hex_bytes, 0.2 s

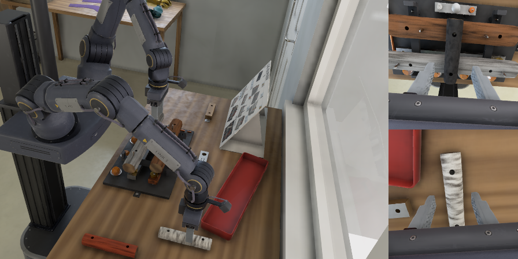R 74 861 671, 0 100 0, -22 0 -98, 56. L -70 714 1070, 0 100 0, -22 0 -98, 58. Base. Camera 910, 6 58 81, 100 -9 0

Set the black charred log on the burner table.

8018037EB8008008007D67FC7F780880080080078C800800800
